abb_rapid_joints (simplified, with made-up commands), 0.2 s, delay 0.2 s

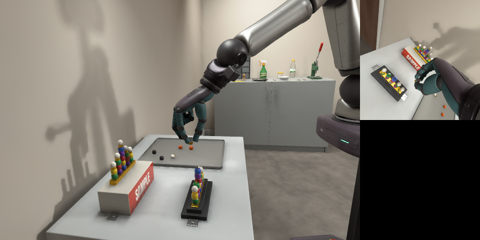R joints -19 32 -2 87 -19 27 30, 644 165 154, 0 0 -100, 100 2 0, 7, tips 15 35 124, 24 56 125, 7 58 125, -10 42 56, -22 42 51. Torso joints 634. Base. Camera 691 768 365, -3 -96 -26, -100 5 -5
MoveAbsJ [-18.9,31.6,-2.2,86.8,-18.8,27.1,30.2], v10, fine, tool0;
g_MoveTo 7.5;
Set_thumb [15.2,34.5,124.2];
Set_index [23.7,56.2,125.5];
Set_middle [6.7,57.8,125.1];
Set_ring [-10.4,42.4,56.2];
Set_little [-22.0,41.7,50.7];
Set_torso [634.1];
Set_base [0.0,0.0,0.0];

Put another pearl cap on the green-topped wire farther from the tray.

MoveAbsJ [-31.6,38.8,-8.5,82.9,-22.8,26.7,43.5], v300, fine, tool0;
g_MoveTo 0.0;
Set_thumb [16.0,42.5,121.9];
Set_index [22.8,51.6,123.4];
Set_middle [6.4,53.1,123.1];
Set_ring [-10.6,42.7,56.0];
Set_little [-21.7,41.7,50.6];
Set_base [0.0,0.1,0.0];
